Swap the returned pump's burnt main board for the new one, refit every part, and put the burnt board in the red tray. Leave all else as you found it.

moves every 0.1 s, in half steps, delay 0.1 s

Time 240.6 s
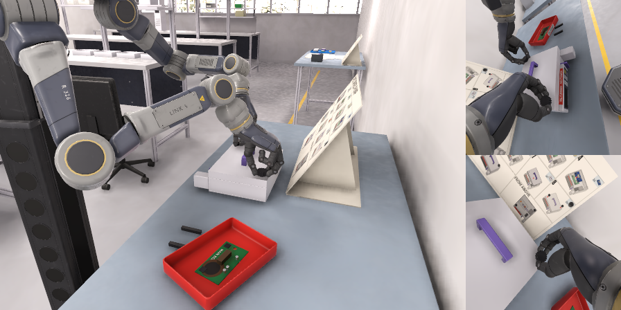C524 R520590426500600501599500486018t514531624i524563625m506563625r490542557l479541551e439560378 L505590477500600501504499600018t516469624i523436625m505437625r490459557l478459552e455541553

R498498498498612500500t505527490r500501499l500501499e569482573 L498498498498612500500t500474490r499498499
R498498498498612500500 L498498498500614502500
R498498498498606500500 L497498496500606502500e577452418
R498496500498566500500 L497498496500566500500
R496496501498524500500 L497498496500524500500
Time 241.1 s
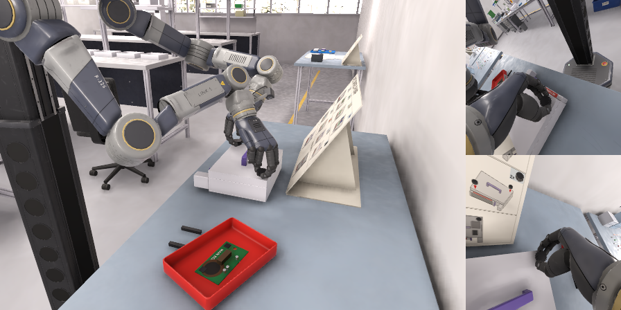C524 R520590426501600501543500410018t515530624i524563625m506563625r490543556l478542551e454555396 L505590477500600500585500552018t516469624i523436625m505437625r490457556l478459551e474530537

hold
R498498498t504526490m500489495 Lt499474490
Rt503519494i498490497m500491497 Lt499480493i499509497m500511495
R498498498500496500500t501507498i499496499m500497499 L496498499500496500500t500493498i500503499m500504498
R498498498500488500500t500499500i500501500m500501500 L496498499500486500500t500501500i500499500m500499500
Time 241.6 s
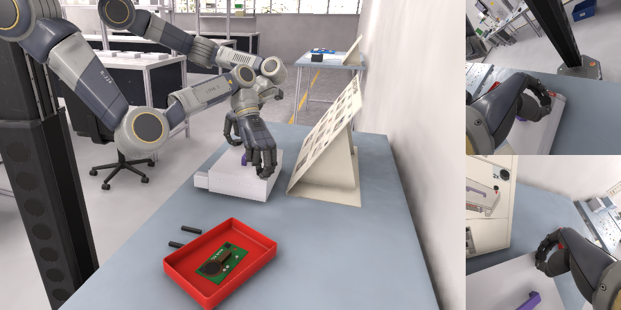C524 R520590426500600500539500408018t516530624i524563625m506563625r490543556l478542551e454555397 L505590477500600500587500549018t515469624i524436625m505437625r490457556l478459551e474530536

R498498498500452500500t500498500i500502500m500502500 L498500498500452500500t500502500i500498500m500498500
R498500498500416500500t499497500i500503500m500504500e459522436 L498500498500416500500t500503500i500496500m500497500e449532559
R498500498500396500500t499497500i500504500m500504500 L496500501502396500500t501503500i500496500m500496500
R496498499500390500500t499496500m500504500r500500503l500498504 L496498501500390500500
R496498501500388500500t499498500r500499504l500499503e442508431 L498498500500390500500t500503500i500499500r500501502l500501502e412542554
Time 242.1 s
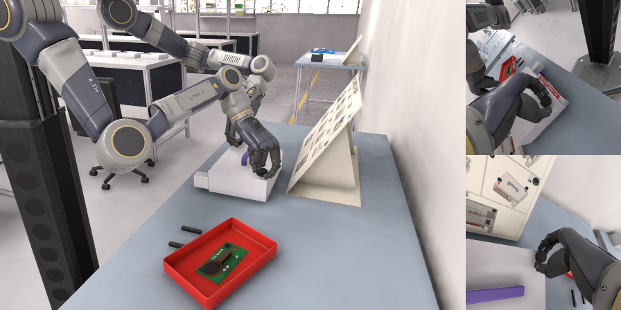C524 R520590426500600500587500451027t516526624i524567625m506568625r490543556l478542551e442560382 L505590477500600501540499592027t515474624i524432625m505433625r490457556l478459551e458540551

R498500500500388500500i500501500r500498507l501498506 L498500500500390500500m501499500r500502506l501503503
R500500498502394500500r500499504l500499503e474482433 L498500498500392500500r500501505l501502505
R500498498502398500500r500500504l500500502 L497498496500396500500r500501503l500501503
R499498496502398500500r500500502l500500502 L498498498500400500500i500500501r500502504l500500502
R499500496502398500500r500500502 L498498498500400500500l500500502
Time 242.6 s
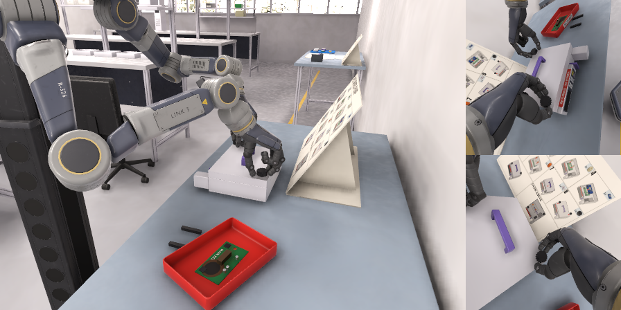C524 R519590426500600499588501547030t515524624i524569625m506569625r490541563l478540556e438554365 L505590477499600500444500583030t515476624i524431625m506431625r490459561l478461556e439551555

R500500498502400500500r500500502 L498500498502398500500
R500498498502400502500r500500502l500500502 L498500500502398500500r500500502l501500502
R500498500500396502500 L498500502502396500500l501500502
R500496502502392502500r500499501l501500501 L498502502502392502500r500499501e524532413
R498496502502390502500t500505500i500495500m500495500 L496504503502388502500t500495500i500506500m500505500r500499501l500500502
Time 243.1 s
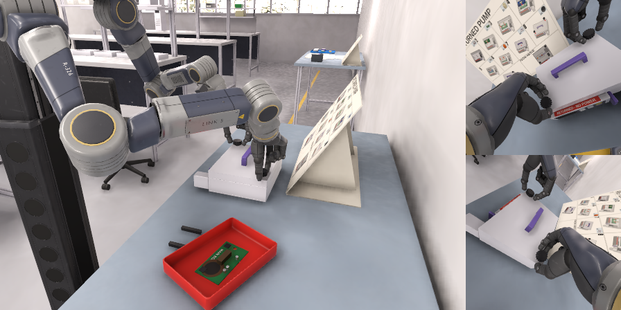C524 R520590426500600499512501599030t515524624i524569625m506569625r490541566l478540559e454541366 L505589477500600499400500502030t515476624i524431626m506431625r490461565l479461558e434565535

R498496502502388500500 L496504503504388501500l500500501e572494425
R498496502502408500500t500505500i500495500m500495500 L494502501504410501500t500495500i500507500m500505500
R498496502500454500500t500505500i500496500m500501500 L496498501502452500500t500499500i500502500m500501500
Rt501509498i499496499m500496499r500500499 Lt501489497i499505498m500504498r500500499l500500499
R496496501500498498500t501519493i498491497m500492496r500500497l500500498 L494500501502498502500t502479493i498509496m500509496r500500497l501500497
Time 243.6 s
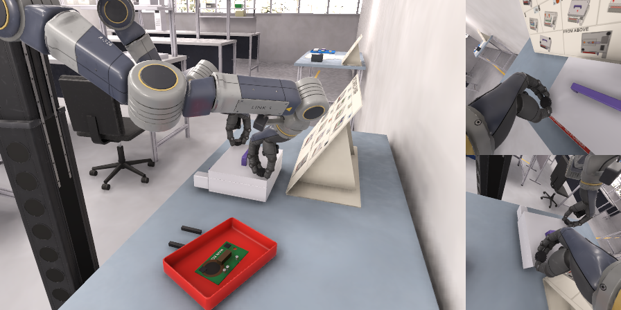C524 R520590426500600500443500582022t515528625i524564626m506565625r490540566l479540559e468531379 L505590477501600499425500434022t515473625i524437626m506436626r490460566l479461560e445564522

R496498501500520500500t503528489i498487495m499487494 L496500501502522502500t503471489i498513495m499513494
R496500501500564500500r500500497l500500497e456532445 L498500502500566502500t503474490i498514495r500500497e461508543
R496498501498600498500t503528489i498487495m499487495r500500497 L498500502500598500500t503474490i498514495r500500497l501499497
R496498501498612500500t503527490r500500497l501501498 L496498503500610500500e439500571
R498498500500610500500r500500497l501501498 L498498502500610500500t501474490r500500497
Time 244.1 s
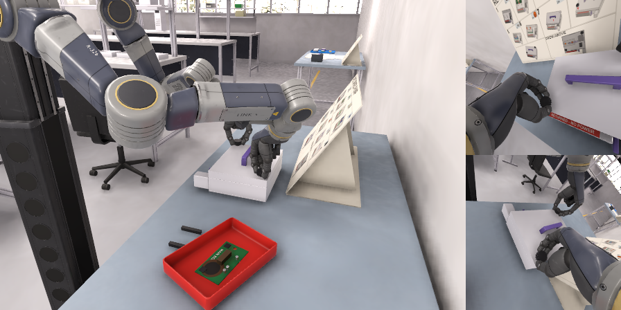C524 R520590426500600499491501600018t514530624i524562625m506564624r490540562l479540556e454540366 L505590477500600500402500481017t516470624i524438625m505437624r490460562l479460555e434566534

R498498500502602498500t505527490r500500497l500501498 L498500502500604500500i497514495r500500497l500500498e488466583
R498498500500598498500 L498498502498600498500
R498498500500598500500r500501497l500500498 L498500502498598500500r500499497l500500498
R498498500500598500500 L498500502500598500500
R500498500500598500500l500501498 L498500502500600500500
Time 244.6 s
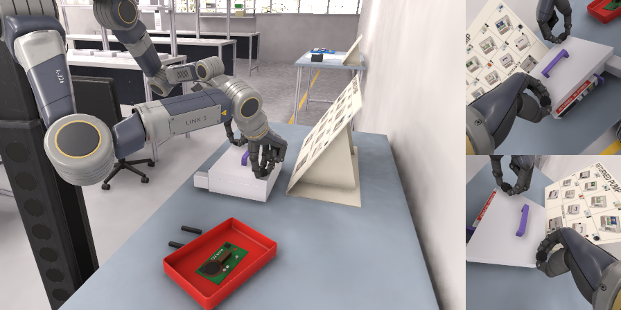C524 R519590426500600500576500565018t514531624i524563625m506564625r490540558l479541553e438552363 L505590477500600501428499569017t516470624i524438625m505437624r490460558l479460552e438552554

R500498500500600498500e494536548 L500500502498600500500r500499499l500499499
R500498500500606498500r499501499 L500500502498604500500
R500498498498610500500 L500498502498608500500
R500498498498612500500e553500570 L500498500498612500500t500474490r499499499l500499499
R500498498498612500500r500502499l500500499 L500498500500614500500
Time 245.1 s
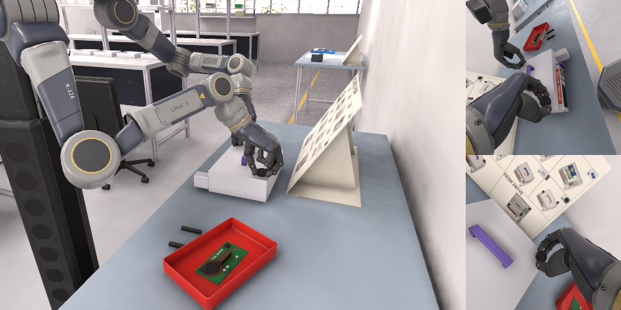C524 R520590426500600501597500474018t514531624i524563625m506564625r490542556l478542552e442559379 L505590477500600500516500599017t516470624i524438625m505437624r490459557l478459551e458539552

R498498498498612500500 L500498498500614500500
R498498498498612500500t504526490i498487496m500488495e567470584 L500498498500612500500t500476491r500499500e583452415
R498498498498582500500t502513496i499494498m500494498r500499500 L499496496500582502500t500488497i499507498m500506498
Rt500499500i500501500m499500500l500500501 L499498496500534502500t501500500i500499500m500500501r500501500
R496498499500476500500t500498500i500502500m500502500 L497498496500478500500t500502500i500498500m500498500r500501500
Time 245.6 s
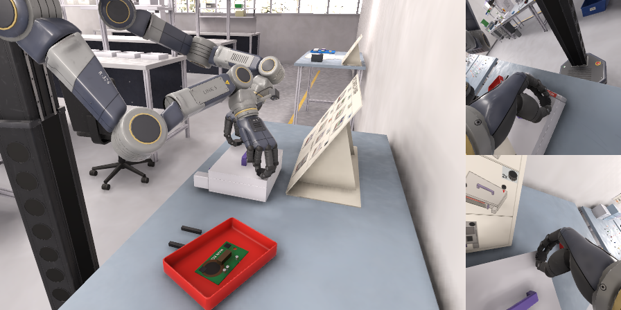C524 R520590426500600500541500409019t514530624i524563625m506564625r490543556l478542551e455554396 L505590477499600500586500550018t516470624i524438625m505437625r490457556l478458551e474530537

R496498499500428500500t500498500i500503500m500503500 L498498498500430498500t500502500i500497500m500497500
R496498499500402500500t500497500i500504500m500504500e449522426 L498500498500402500500t500503500i500497500m500496499e435536570
R498498498500392500500t500497500 L498498498500392500500t500503500i500497500
R498500498500388500500i500501500e441512425 L496498499500388500500m500499500
R498500500500386500500t500498500i500501500m500501500r500499504l500500501 L496498501500388500500i499498500m500499500r500500503l501502502
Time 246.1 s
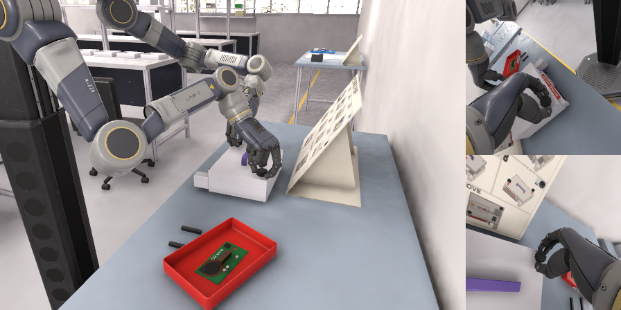C524 R520590426500600499592500462028t515525624i524568625m506568625r490542556l478542552e441559378 L505590477500600500528500596027t516474624i524433625m505432625r490458556l478458551e456540553

R496500501502390500500l501498505e466486433 L498498500500392500500m501499500r500501503l501502505
R498498500502398500500i499502500m501501500r500499507l501499503 L498500498500398500500r500501507
R500498498502402500500r500499505l501498505 L497500496500404500500i500499500m501499501l500501503
R500500498502402502500r500499504l501499504 L498498498500404500500l500501504
R500500498502404502500r500500502 L500498498500402500500r500500502l500500504
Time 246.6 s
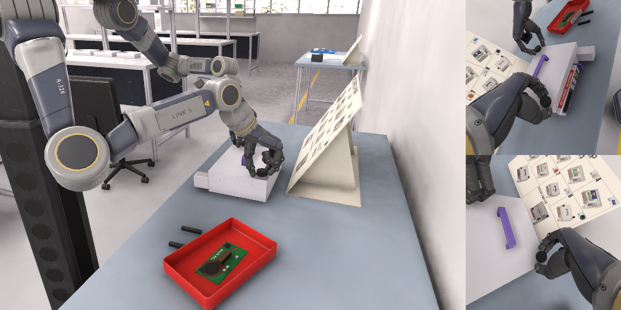C524 R520590426500600499583501555030t515524624i523569625m506569625r490540563l478540556e439551363 L505590477500600500437500578029t515475624i524431625m506431625r490460563l479461556e438551555

R500498498502404500500r500500502l500500502 L500500500500402500500r500500502
R500496500502402500500l500500501 L498500500502402500500r500500502
R498496502502398502500 L496502503502398502500e506544414
R498498502502392502500t500502500m500499500r500500501 L498502502502392502500i500502500m500502500r500500501
R500498502502390500500t500505500i500497500m500495500 L498504502504390501500t500496501i500505500m500506500e559508417
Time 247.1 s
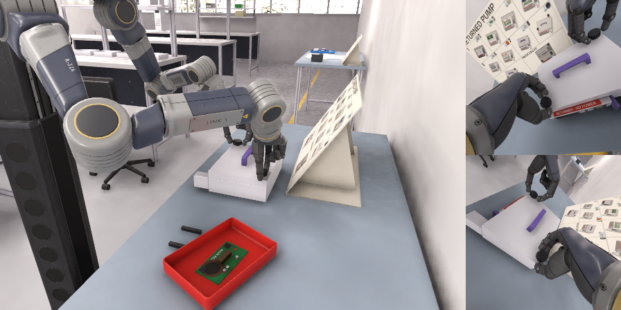C524 R519590426500600499505501600030t515524624i523569625m507569625r490540566l479539559e456539367 L505589477500600498400500495030t515475624i524431625m506430626r490460565l478461559e435565534

R500496502502390500500 L496504501504390501500i500505500
R498494502502422500500t500505500i500497500m500495500 L496500501502420500500i500505500m500506500
R496496503500466500500t500504500i500497500m500501500 L494498499502466502500t500497499i500501500m500501499
Rt500499500i500497500 L494500501502492502500t501489497i499504499m500505498r500500499l500500499
R496498501500502498500t500499500i500497501m500502500 L494500501502500502500t502478493i499508497m499509496r500500497l501500497
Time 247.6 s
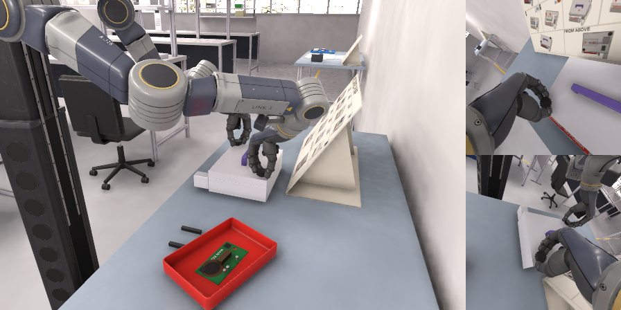C524 R520590426500600500442500582022t515528625i523565625m507565625r490540566l479539559e468530379 L505590477500600499425500434022t515473625i524436625m506435626r490460566l478461559e445564522

R496500501500534500500i500496500e481512469 L496500503502534502500t502476492i498510496m499512495e486502527
R498500498498578500500t501511498i500498499m500496499r500500499 L498500502500580502500i498511496m499512494r500500497
R498500498498604500500t502521494i499493497m499491497r500500497l500500497 L498500502500604500500t501475490i498511496m500512494r500500497l501500498e435506572
R498498500500612498500t503528490i498490496m499487495l501500497 L496498503500612498500m500511495l500500498
R498498502502610498500i498488496r500500497 L498498502500610500500r500500497l500500498e468474585
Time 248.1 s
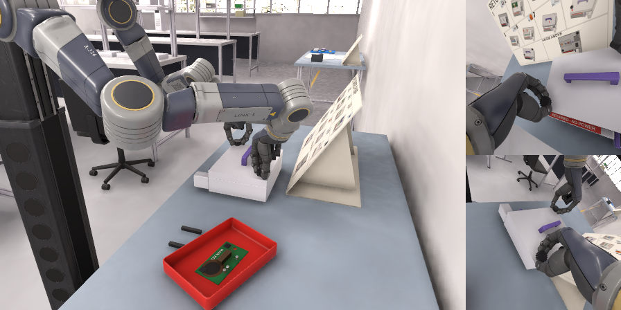C524 R520590426500600499497501600019t515531624i524564625m506566625r490540564l478539558e453540364 L505590477499600500401499487018t517470624i523437625m506437625r490460562l479460556e434565536

R498498502502604500500t503525490i498487496m500486495r500500497l501501498e424558482 L500498502500606500500t500476491i499512496r500500497l500500498
R500498502502600500500r500500497l501500498 L498500502498602500500
R500498502500600500500t503525490r500500497l500500498 L498500502498600500500t499476491m500512495r500499497l500499498
R500498502500598500500r500500497l500500498 L498500500498600500500
R500496500500600500500 L498500500498600500500
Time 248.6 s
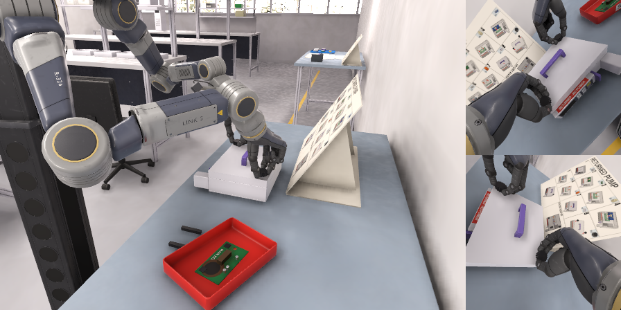C524 R519590426500600500580500559018t515531624i524563625m507565625r490540560l479539555e437554365 L505590477499600501433499574018t517470624i524437625m506437625r490459558l479460553e440549556

R500496500500602500500t503526490i498489496r500501497l500501498 L500498502498602500500r499499499l500499499
R500498500498606500500 L500498502498606500500
R500498498498610500500 L500498500498610500500
R500498498498612500500m499487494r499501499l500501499e558494569 L500498500498612500500r500498499l500499499
R499498496498614500500 L500498498498614500500
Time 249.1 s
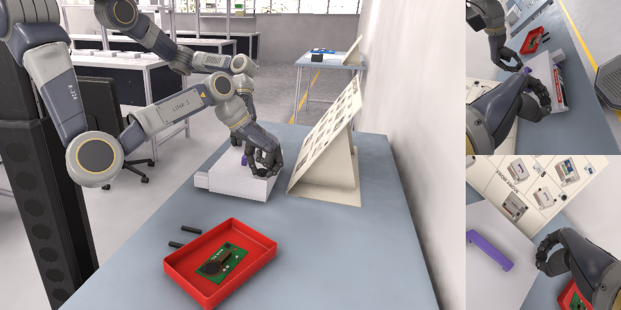C524 R520590426500600501594500466018t515531624i524563625m507565625r490541557l479541552e443560382 L505590477500600501524499597018t516469624i524437625m507436625r490458556l478459552e460537551

R497496496498614500500 L500498498498614500500e586452420
R497496496498606500500r500502499l500501499 L498496498500606500500
R495496497498566500500 L498496498500566500500
R495496497498524500500t503524491i498490497m500489495 L497496496500524500500
Rt503526489i498489496m500488494
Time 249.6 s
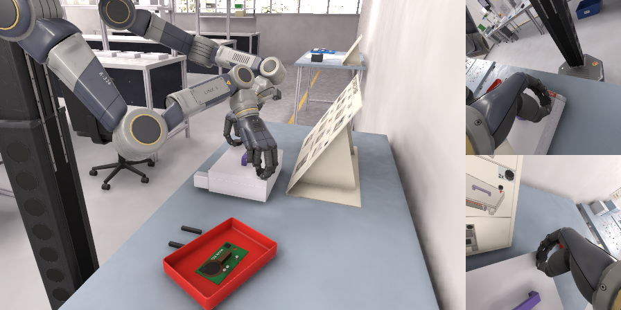C524 R520590426501600500540500408018t514531624i524563625m506564625r490543556l478542551e454555397 L505590477500600500587501549018t516469624i524437625m507436625r490457556l478458551e474530537

R496496499
Rt503520493i498491497m499490496 Lt499482494i498508497m499510496
R498496498500496502500t501507498i499497499m500496499 L496498499500496500500t500494498i499503499m500503499
R497496496500490502500t500499500i500501500m500501500 L496498499500490500500t500501500i500499500m500499500
R497496496500464500500t500498500i500502500m500502500e486508468 L496498499500464500500t500502500i500498500m500498500e484510525
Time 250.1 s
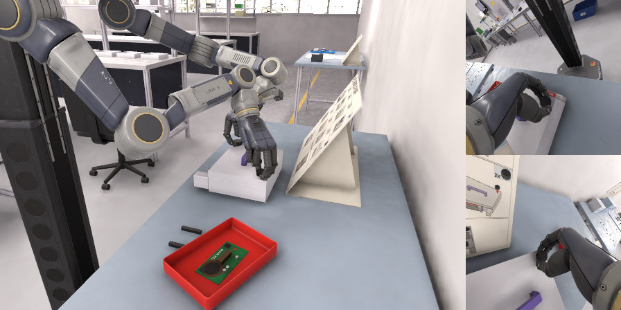C524 R520590426500600500541500409019t514530624i524563625m506565625r490543556l478542551e454555397 L505590477500600500586500550019t516471624i524437625m506436625r490457556l478458551e474530537

R496498499500434500500t500497500i500503500m500503500 L496498499500434500500t500503500i500497500m500497500
R496500499500420500500t500497500i500504500m500504500 L496498501500420500500i500496500m500497500
R496500499500414500500t500501500i500497500m500496500r500497510l501497509e451518437 L498498500500416500500t499500500i500502501m500504500r500503510l501503509e443530556
R496500501502412500500t500501500i500497500m500495500 L498500498500414500500t499500500i500503501
R498500500502420500500t500501500m500495500 L498500498500420500500t499501500r500502509
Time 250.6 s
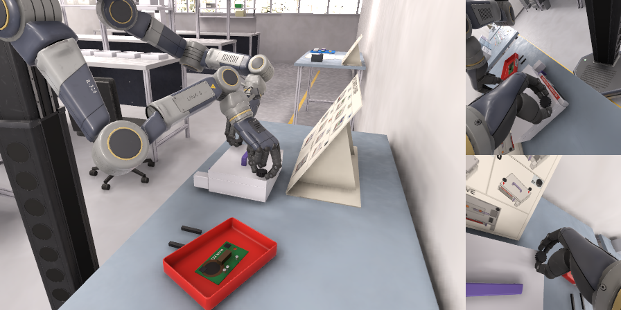C524 R520590426500600499588500453024t515527624i524565625m506567625r490541560l479540555e442560381 L505590477500600500539500592025t515474624i524434625m506434625r490459560l478460555e460537552

R498500500500450500500t500501500i500501500m500500499 L500498500500450500500t500496499i499501499m500502499r500500503
Rt501512497i499496499m500496498r500500499l500500499 L498498500500482500500t501485497i499506498m500506497r500500499l500500498
Rt502521493i498491497m500491496r500500497l500500497 Lt503475492i498510496m499511495r500500497l501500497
R498498500502506500500t502520494l501500497 L498498500500506500500t502482495i499508498m499509496
R498498500502536500500t503520494r500500497e521494517 L498498500500536500500t502482494i499509497m499510496r500500497l501499497e532482484
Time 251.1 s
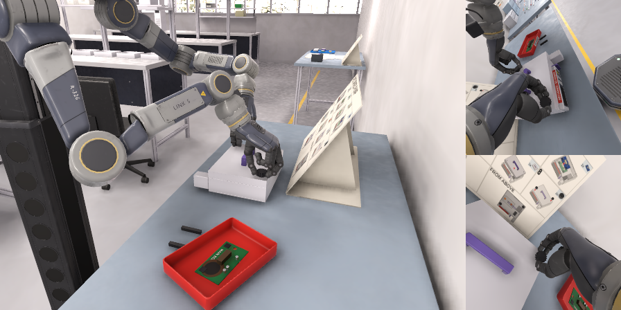C524 R520590426500600500598500481019t514530624i523563625m506564624r490540564l479539558e439560378 L505590477500600500509500600019t515470624i524438625m506436625r490460564l479461557e455540554

R498498500500568500500t503522493i499490497m499490496r500500497l501501497 L498498500500568500500t502482494m500511496r500500497
R500498500500584500500t504523492i499489497m499489496 L498500500500584500500t501482494i498510497l500500498
R500498500500588500500t505525491m499487495r500500497 L498498500500588500500t499482494r500500497l500500498e569464440
R498498498498590500500t507525491r500501497l500500498 L498498500500588500500
R498498498498584500500t509525491l500500498 L498498498500580500500t498479493i498511496m500511495r500499497l500499498
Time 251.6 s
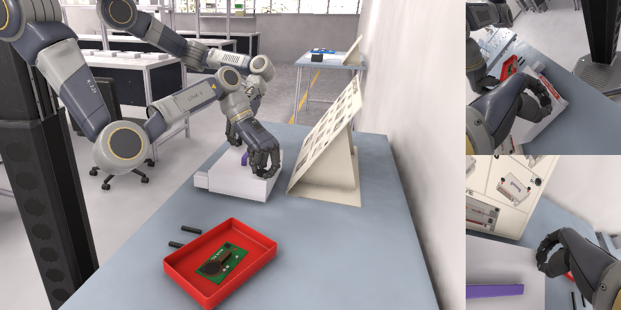C524 R520590426500600501566501425018t510530623i524562625m506564625r490540560l479540554e451557392 L505590477500600500569500572018t518470624i523437625m505437625r490460560l479460554e471532541

R496498499500552500500r500501498l500500498 L496498499500550500500t497476492i498513496m500512495l500499498
R496498499500518500500 Lt496475491r500499498
Rt511525490i497490496r500501498l500501499 L496498501r500499498l500499498
Lt494475491i498514495
Rt509519494i498492498m499490496 Lt495481493i499510496m500509496
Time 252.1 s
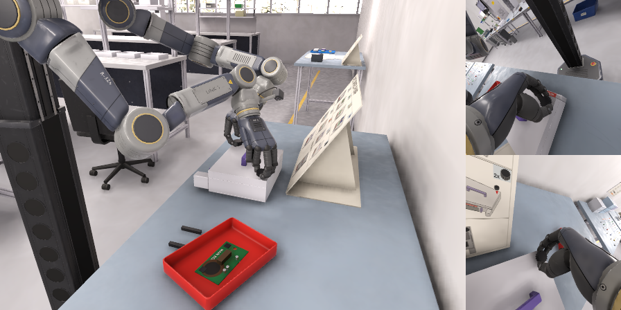C524 R520590426500600500540500408017t511531623i524562625m506564625r490541557l479541552e454555397 L505590477500600500587500549017t519470624i523437625m505438625r490459557l478459551e474530536

Rt502507499i500497500m500496499r500500501 Lt498494498i500504499m500503499r500500501l500500501
Rt499499500i501500500m500501500r500499501l500499501 L496498499500502500500t500501500i500499500m500499500l500501501
Rt499498500i500502500m500502500 Lt500502500i500498500m500498500
Rt500497500i500503500m500503500 Lt500503500i499496500m500497500
Rt500496500i500504500m500504500 Lt500503500i500495500m500496500
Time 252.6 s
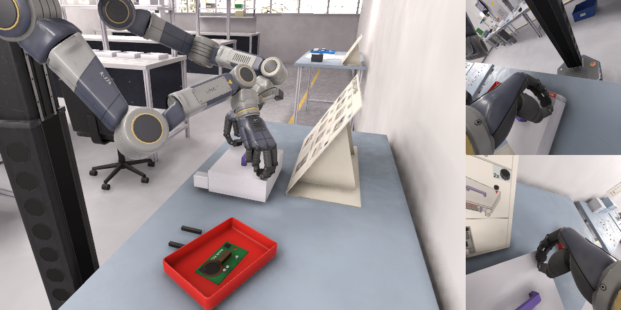C524 R520590426500600500540500408022t510528624i525564625m506566625r490541558l478540552e454555397 L505590477500600500588501548022t520472624i524436625m505436625r490459557l478459552e474530536

R498498500t503492500i499508500m500507500r500500502l500500502 Lt498508500i500492500m501492500r500501504l501501502
Rt504494500m500505500r500501504 Lt497506500l501501505
Rr500500505l501499505 Lt496504500m501495500
Rt502499501 Lr500500502l500501503
R498496498t501499501l501499504e507494495 L498496500r500500502l500501503e504490499
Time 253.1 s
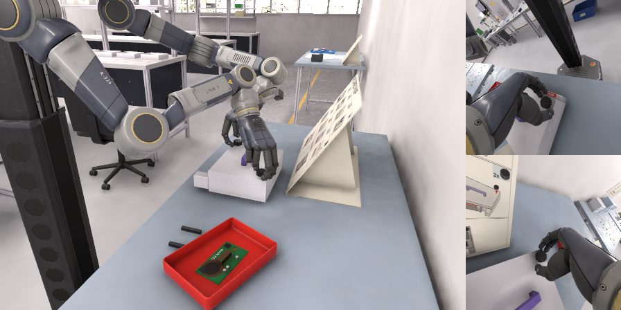C524 R520590426500600500539500408036t514521624i524572625m506573625r491541562l478539556e454555397 L505590477499600500588501548037t516479624i523428625m506428625r490460561l479460556e474530536

R498476498r500500502 L498478500l500500502
R498458498t501496500i500504500m500504500l500500502 L498458500t500504500i500495500m500495500r500500502
R495454497500498500500t501488500i500512500m500513500r500500502 L497454505500498500500t500513500i500487500m500487500r500500502l500500502
R494458499500494498500t501484500i500516500m500516500r499500502e494508515 L497460509500494500500t500516500i500484500m500484500
R493462495500494498500e468532548 L499464508500494500500r500500502
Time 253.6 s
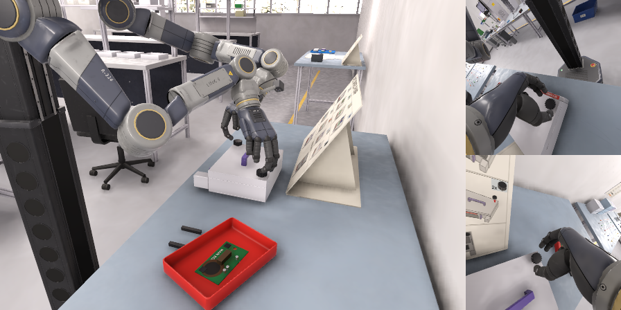C524 R520582426500600500541500409051t515514625i524580625m506580625r491541565l479539560e455554398 L505582478500600500587500549052t515486624i523419625m506419625r490460564l478461559e475526539

R488466492500494500500r500500501e456538566 L497464509500494500500
R479472481498488502500e456532542 L499466520500488500500
R466474465498476500500e457530497 L500472538500474500500
R458476456500468498500 L502476550500466500500
R456476455500464500500 L501476555500464500500
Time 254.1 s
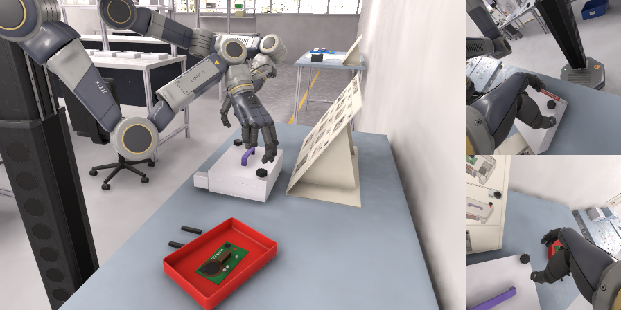C524 R514574420500600500554500416070t515504625i524589625m506589625r490541566l479539560e443563403 L506574485500600500578500562070t515496624i523411625m506411625r490460566l478461560e470524548

R456476455498464500500 L501474555500464500500e464494551
R456476457498464500500 L501476557500464500500
R456476457500464500500 L503476556500464500500
R456476457500464500500 L503476554500464500500
R456478457500466500500 L503476552502466500500
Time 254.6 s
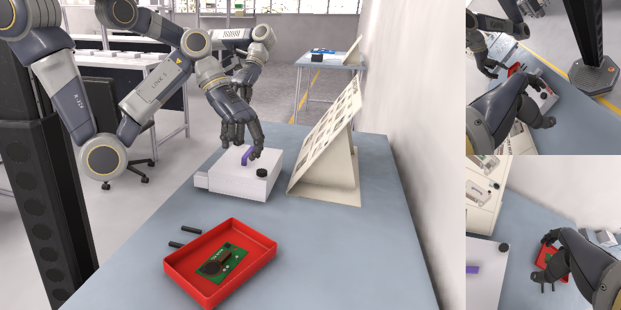C524 R503567409501600500579500439070t515504625i524589625m506589625r490541566l479539560e429569396 L507567500500600499553500585070t515496624i523411625m506411625r490460566l478461560e459524561

R458478458500466500500 L500478551502468500500e465492532
R468482467500474500500 L501482540500474500500
R481490481500486500500 L500490522500486500500
L501496506
L500498500
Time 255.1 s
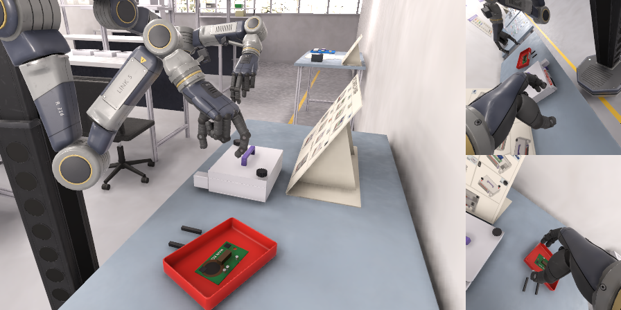C524 R495563401501600500591499458070t515504625i524589625m506589625r490541566l479539560e423571395 L507563510500600500533500594070t515496624i523411625m506411625r490460566l478461560e452523567

L498498498500500500500
R498498498
hold
hold
hold
